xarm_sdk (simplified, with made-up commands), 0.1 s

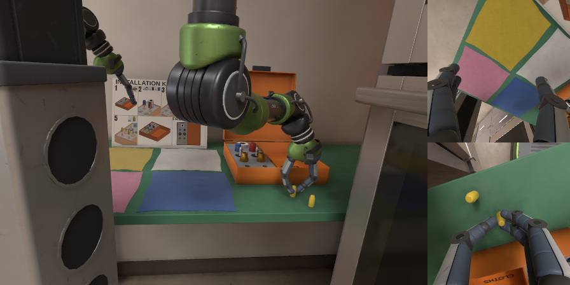R 376 -417 32, 0 7 -100, -9 99 7, 3, tips 0 -10 145, 12 11 146, -12 8 146. L 442 194 233, 0 0 -100, 70 -71 0, 126, tips 0 75 145, 12 -74 147, -12 -74 147. Base. Camera -312 -287 343, 95 16 -27, 18 -98 5
right.set_servo_cartesian([376.4, -416.7, 31.7, 176.0, 0.1, -174.7])
right.set_gripper_position(21)
right.move_thumb(0.0, -10.5, 144.8)
right.move_index(11.5, 11.4, 146.1)
right.move_middle(-11.5, 8.1, 145.9)
left.set_servo_cartesian([441.7, 193.5, 232.8, -179.9, -0.2, 44.8])
left.set_gripper_position(850)
left.move_thumb(0.0, 75.2, 145.4)
left.move_index(11.5, -74.1, 146.5)
left.move_middle(-11.5, -74.1, 146.5)
base.move(0.0, 0.0, 0.0)

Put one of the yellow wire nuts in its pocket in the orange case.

right.set_servo_cartesian([376.4, -416.3, 58.6, 176.0, 0.1, -174.7])
right.set_gripper_position(0)
right.move_thumb(0.0, -5.6, 142.5)
right.move_index(11.5, 5.2, 144.1)
right.move_middle(-11.5, 3.5, 143.9)
left.set_servo_cartesian([441.7, 193.7, 232.8, -179.9, -0.2, 44.8])
base.move(0.1, 0.1, 0.0)
